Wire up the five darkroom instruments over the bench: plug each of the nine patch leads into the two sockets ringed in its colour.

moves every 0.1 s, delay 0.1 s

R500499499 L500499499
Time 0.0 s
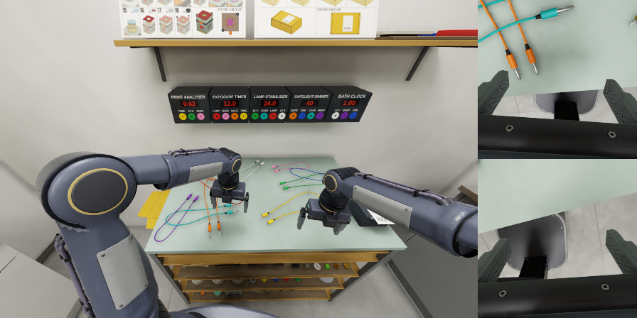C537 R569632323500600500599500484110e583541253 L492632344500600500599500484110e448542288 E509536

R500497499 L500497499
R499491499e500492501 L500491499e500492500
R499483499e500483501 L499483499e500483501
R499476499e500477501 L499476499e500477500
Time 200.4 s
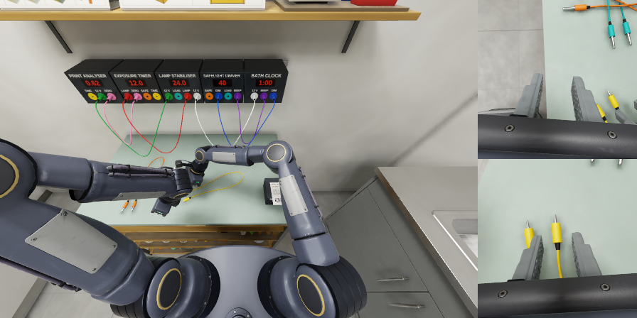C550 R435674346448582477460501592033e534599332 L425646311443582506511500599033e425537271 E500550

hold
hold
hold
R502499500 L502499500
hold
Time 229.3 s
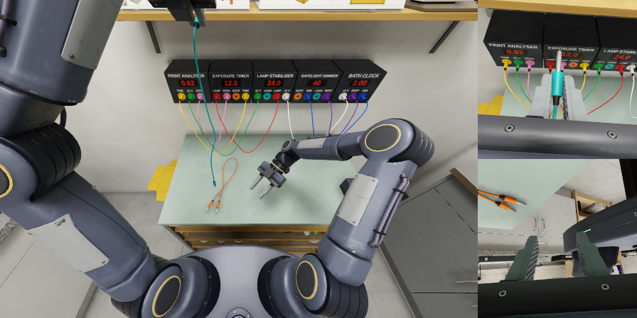C550 R518651328438562452561499421043e583560308 L478515364501558581600500498012e436537281 E500550

L500479498501497500500
L499488498
L499495499
hold
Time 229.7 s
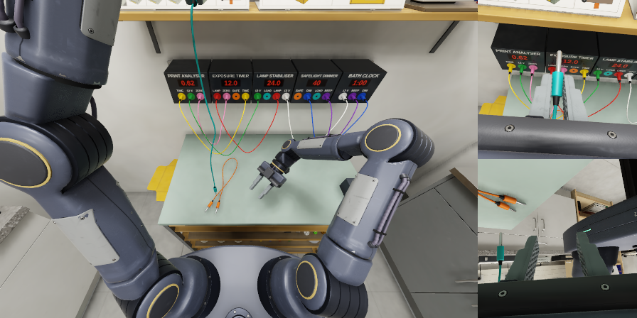C550 R518651328438562452561499421043e582560307 L478510364499557582600500501012e442537283 E500550

hold
hold
hold
L499500498
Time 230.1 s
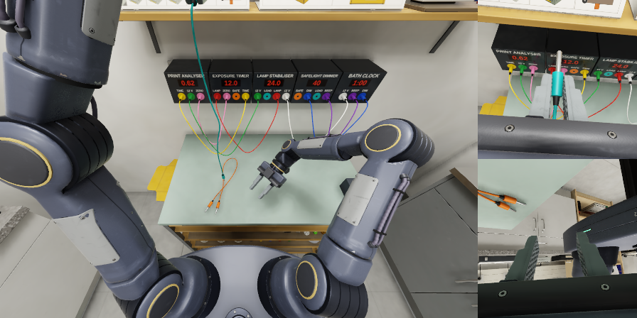C550 R518651328438562452561499421043e583560307 L478510364499557582600500501012e442537283 E500550

L499500497
hold
hold
hold
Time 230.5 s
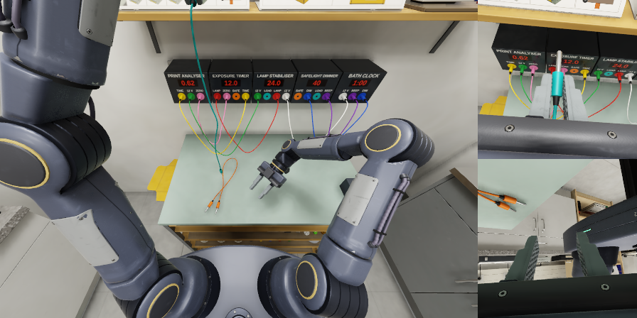C550 R518651328438562452561499421043e583560307 L478510363499557582600500501012e442537283 E500550

hold
hold
hold
hold
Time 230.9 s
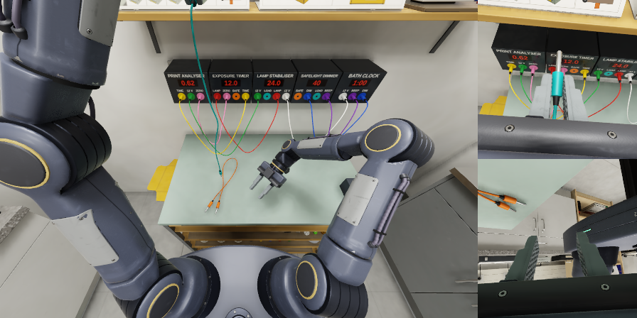C550 R518651328438562452561499421043e583560307 L478510363499557582600500501012e442537283 E500550

hold
hold
hold
hold
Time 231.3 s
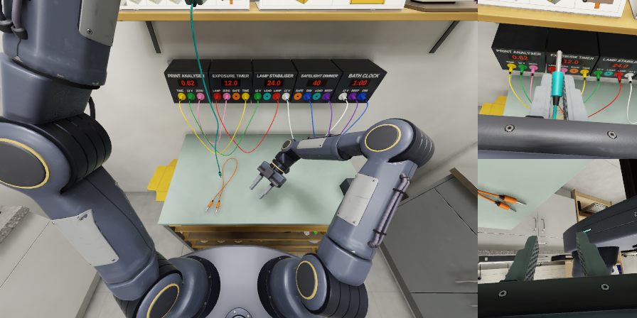C550 R518651328438562452561499421043e583560307 L478510363499557582600500501012e442537283 E500550

hold
hold
hold
hold
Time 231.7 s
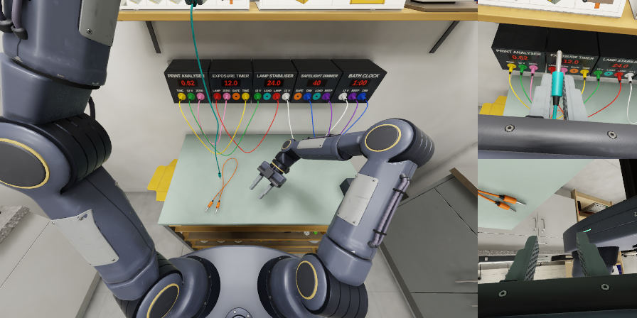C550 R518651328438562452561499421043e583560307 L478510363499557582600500501012e442537283 E500550

hold
hold
hold
hold
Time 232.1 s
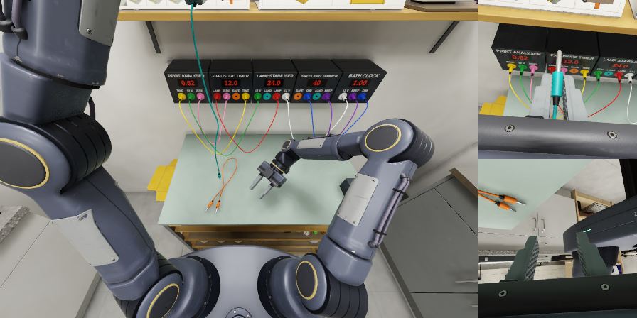C550 R518651328438562452561499421043e583560307 L478510363499557582600500501012e442537283 E500550

hold
hold
hold
hold
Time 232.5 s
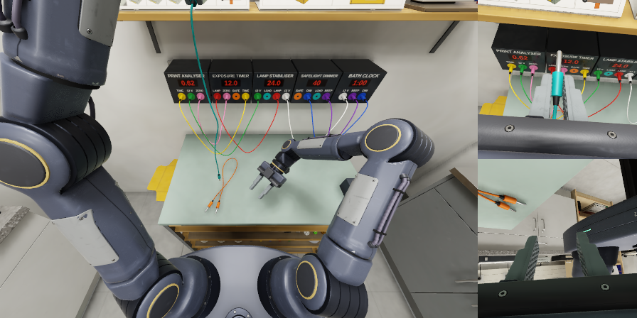C550 R518651328438562452561499421043e583560307 L478510363499557582600500501012e442537283 E500550

hold
hold
hold
hold
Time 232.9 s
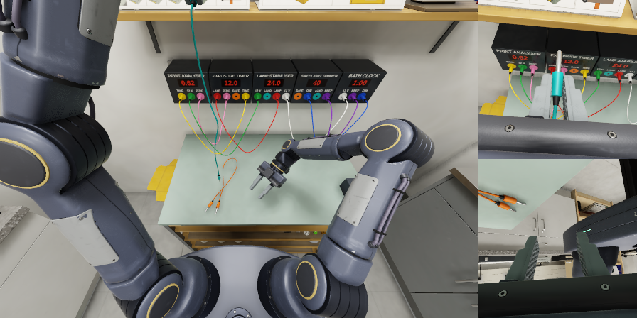C550 R518651328438562452561499421043e583560307 L478510363499557582600500501012e442537283 E500550

hold
hold
hold
hold
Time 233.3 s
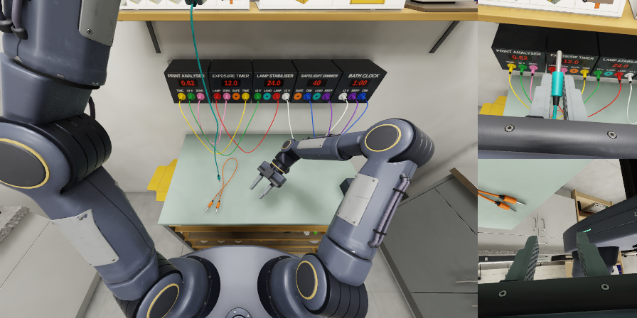C550 R518651328438562452561499421043e583560307 L478510363499557582600500501012e442537283 E500550

hold
hold
hold
hold
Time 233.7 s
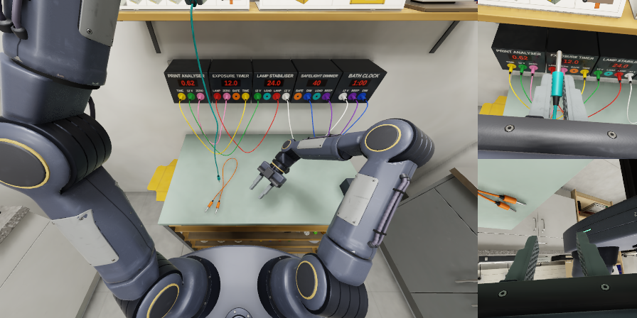C550 R518651328438562452561499421043e583560307 L478510363499557582600500501012e442537283 E500550

hold
hold
hold
hold
